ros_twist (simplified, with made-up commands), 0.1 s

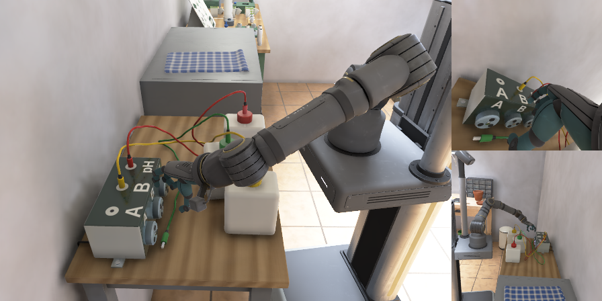R 554 191 125, 29 -15 -94, 62 -72 31, 43, tips 13 1 99, 13 77 100, 5 37 62. Base. Camera 522 714 591, -13 -81 -57, -99 15 1

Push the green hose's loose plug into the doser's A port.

twist: {linear: {x: 0.000, y: 0.025, z: -0.063}, angular: {x: 0.41, y: -0.27, z: -0.53}}
gripper: {position: 0.043}
thumb: {thumb_x: 0.000, thumb_y: 0.000, thumb_z: 0.000}
index: {index_x: 0.000, index_y: 0.000, index_z: 0.000}
middle: {middle_x: 0.000, middle_y: 0.000, middle_z: 0.000}
cmd_vel: {linear: {x: 0.000, y: 0.000}, angular: {z: 0.00}}
